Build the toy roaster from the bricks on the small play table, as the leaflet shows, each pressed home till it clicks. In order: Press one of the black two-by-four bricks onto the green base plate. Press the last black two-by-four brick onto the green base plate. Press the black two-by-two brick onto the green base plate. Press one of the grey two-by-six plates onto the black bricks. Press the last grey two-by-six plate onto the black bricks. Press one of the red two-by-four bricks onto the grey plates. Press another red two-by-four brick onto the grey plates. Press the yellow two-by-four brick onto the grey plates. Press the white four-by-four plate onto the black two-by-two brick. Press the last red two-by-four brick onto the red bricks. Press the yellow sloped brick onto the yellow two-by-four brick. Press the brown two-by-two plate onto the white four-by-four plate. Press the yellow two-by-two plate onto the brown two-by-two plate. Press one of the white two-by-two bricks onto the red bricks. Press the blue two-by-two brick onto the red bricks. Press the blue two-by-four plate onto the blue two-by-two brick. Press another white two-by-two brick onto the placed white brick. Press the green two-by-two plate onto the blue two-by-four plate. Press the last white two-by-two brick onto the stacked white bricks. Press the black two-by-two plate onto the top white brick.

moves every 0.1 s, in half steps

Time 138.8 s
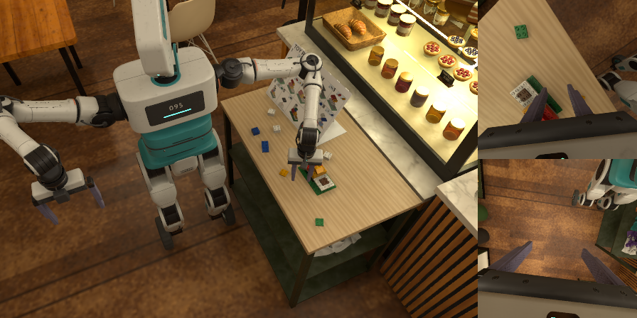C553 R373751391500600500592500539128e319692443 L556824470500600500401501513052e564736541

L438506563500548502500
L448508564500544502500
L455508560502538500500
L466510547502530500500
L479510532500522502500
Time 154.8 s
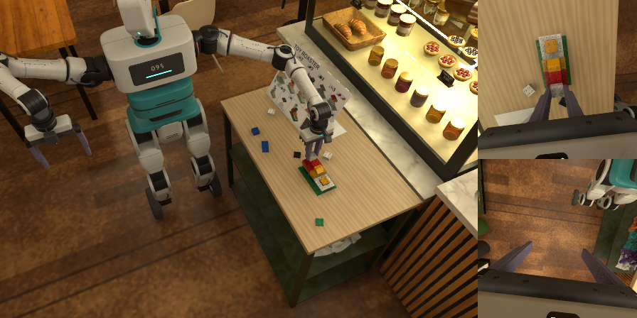C553 R351751443500600500592500539128e297692494 L572818494500600500409500458031e541742562

L500512500
L500502502500500500513
L500500500
L500498500
hold
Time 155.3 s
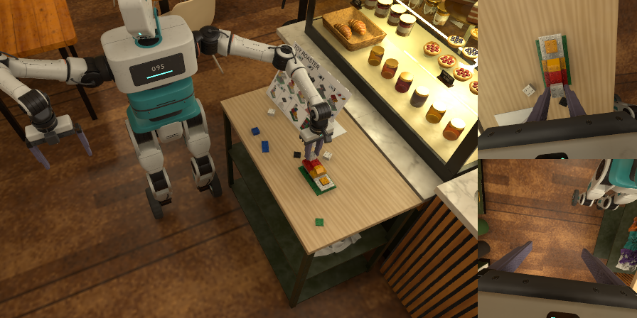C553 R351751442500600500592500539128e297692494 L572818494500600500409500458036e541742563

hold
hold
L500496500
L500482500
L496468504500500500508
L469474527
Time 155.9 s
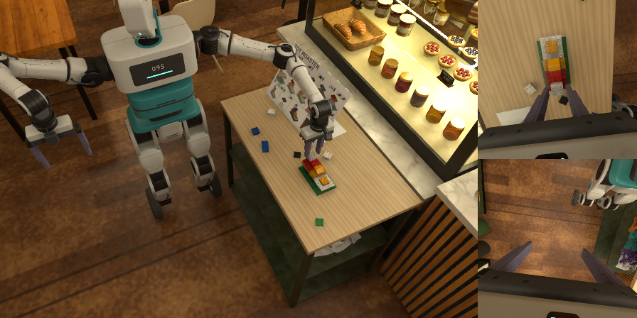C553 R351751442500600500592500539128e297692494 L571814495500600500409500458044e542740564

L441490551502502500500
L428504562
L426514564500502502500
L426520566
L426520566502502502500
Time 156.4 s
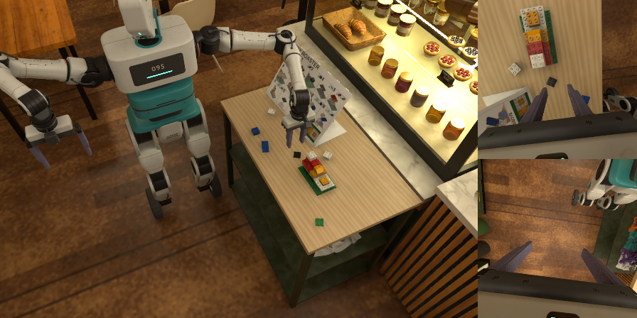C553 R351751442500600500592500539128e297692494 L553815511501600500409501459052e543737585

L426520566502504502500
L428522566
L428522568500502502500
L428520568
L428518566502502502500
